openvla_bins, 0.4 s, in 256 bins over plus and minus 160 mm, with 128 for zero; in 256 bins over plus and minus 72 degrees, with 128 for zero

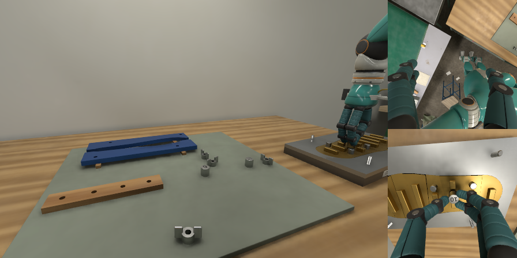R 440 26 517, 1 96 28, -91 12 -39, 11, tips 0 -14 145, 12 16 147, -12 12 146. L -387 -191 -239, 0 96 28, 70 -20 69, 126, tips 0 75 145, 12 -74 147, -12 -74 147. Base. Head -46 16. Camera 1068, 0 -96 -28

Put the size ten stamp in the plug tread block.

127 132 130 128 128 128 0 128 128 128 128 129 128 128 128 128 128 128 128 128 128 128 255 128 128 128 128 128 128 128 128 128 128 128 128 128 128
